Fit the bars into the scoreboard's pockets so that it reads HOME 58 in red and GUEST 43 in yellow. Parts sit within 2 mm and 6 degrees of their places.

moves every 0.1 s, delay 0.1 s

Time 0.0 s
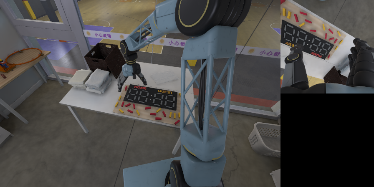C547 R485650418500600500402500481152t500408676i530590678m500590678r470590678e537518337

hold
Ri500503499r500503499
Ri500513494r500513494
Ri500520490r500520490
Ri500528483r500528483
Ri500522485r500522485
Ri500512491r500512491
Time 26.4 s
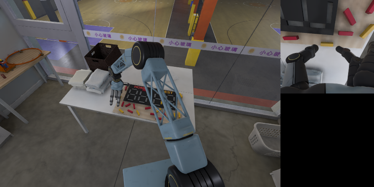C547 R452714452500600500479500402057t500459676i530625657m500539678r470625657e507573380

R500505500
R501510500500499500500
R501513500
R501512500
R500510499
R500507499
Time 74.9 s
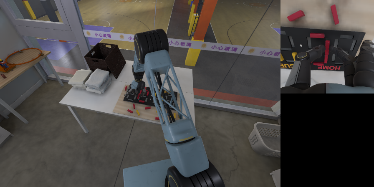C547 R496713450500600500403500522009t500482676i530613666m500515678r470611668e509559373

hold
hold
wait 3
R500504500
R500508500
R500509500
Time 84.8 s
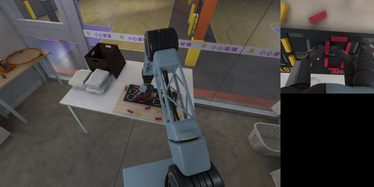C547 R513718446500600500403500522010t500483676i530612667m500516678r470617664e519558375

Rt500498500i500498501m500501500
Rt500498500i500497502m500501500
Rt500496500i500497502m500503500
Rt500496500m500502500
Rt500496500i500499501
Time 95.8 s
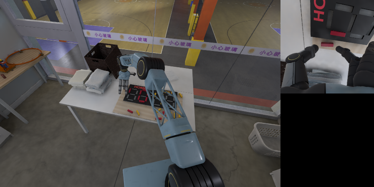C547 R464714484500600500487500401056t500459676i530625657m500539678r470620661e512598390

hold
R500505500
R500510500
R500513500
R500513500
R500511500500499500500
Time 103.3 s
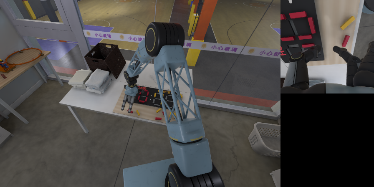C547 R482710431499600500460500408034t500470676i530625657m500527678r470625657e520551371

R490504462499508500500t500503499i500494505m500495499r500496503
R494506470500507500500t500502500i500501500m500498500r500500499
R496506480500505500500t500501500i500501499m500499500r500501499
R496506489t500502499i500499501m500497499r500498501
R499505496t500502500i500502499m500498500r500501499
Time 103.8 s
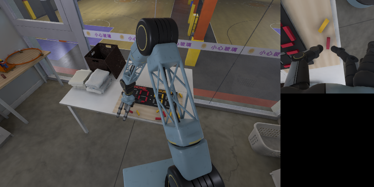C547 R478713415500600501449501414024t500475676i530623658m500522678r470624657e513546364

Rt500501500i500501499m500499500
Rt500501500i500497502m500497500r500498502
Rt500501501i500501499m500500501r500501499
Rt500501500i500501499m500498500r500501500
Rt500502500i500497503m500497499r500497503
Rt500499500i500501499m500501500r500501499
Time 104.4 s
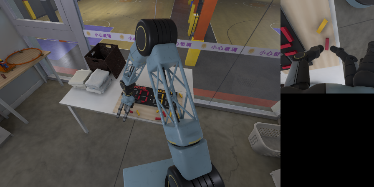C547 R478714414500600500449500414020t500476676i530623658m500519678r470624657e512546364

Rt500501500
Ri500503497
R500503500
R501508500
R501512500
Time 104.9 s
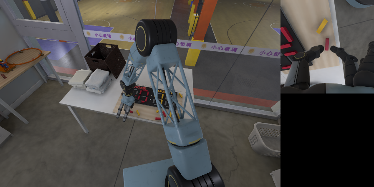C547 R478715414500600500449500414020t500477676i530624657m500520678r470624657e512547365

R500513500
R500511500
R500509500
R500505500
hold
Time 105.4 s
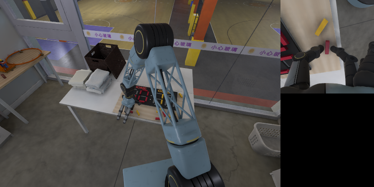C547 R478721414500600500449500414020t500477676i530624657m500520678r470624657e510551368

hold
Rt500501500m500499500
Rt500504500m500495500
R500501500
Rt500504500m500495500
Rt500504500m500495500
Rt500504500m500500501
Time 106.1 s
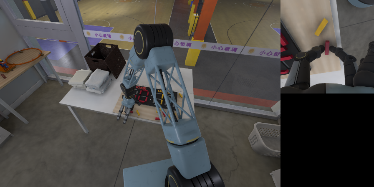C547 R478721414500600500449500414011t500481676i530624657m500516678r470624657e510551368

Rt500501500i500500501m500498499r500500501
Rt500501499i500496504m500495498r500496504
Rt500503499i500494505m500493497r500494505
Ri500493506m500494498r500493506
Ri500493506r500493505
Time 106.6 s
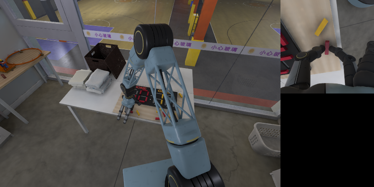C547 R478721415500600500449500414009t500482676i530620661m500514678r470620661e510551368

Ri500493506r500493505
Ri500496503r500494504
R500498500i500501499r500496503
R500492500
R500485501
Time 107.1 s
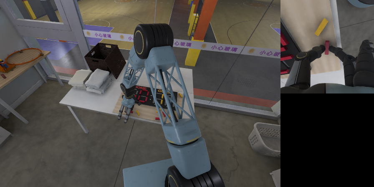C547 R478721414500600500449500414009t500482676i530612667m500514678r470612667e510551368

R500479510500497500500
R500478521499494500500e510495498
R499484534499491500500e511504506
R498491542500489500500
R499498546500488500500
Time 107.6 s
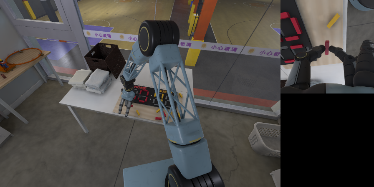C547 R477711425500600500458500409009t500482676i530613667m500514678r470611667e515548367

R499502544500489500500
R499505538501491500500
R498506529501492500500
R500506517
R500505507501498501500
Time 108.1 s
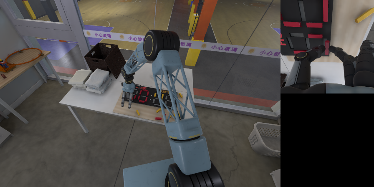C547 R477713445500600499475499403009t500482676i530613667m500514678r470611668e519560377

R499503501
hold
hold
hold
hold
hold
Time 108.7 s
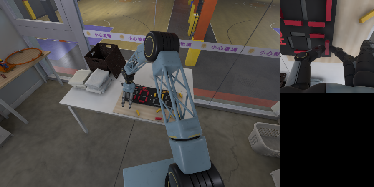C547 R477714446500600500476500403009t500482676i530613667m500514678r470611668e520562378

hold
R501504500
R501508500
R500510500
R500508500
R500505500
R500503500
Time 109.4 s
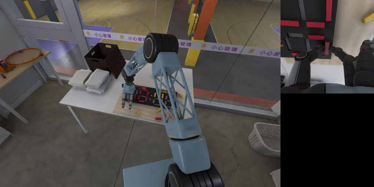C547 R477717446500600500476500403009t500482676i530613667m500514678r470611668e520564379

hold
hold
hold
Rm500496499r500499500
hold
hold
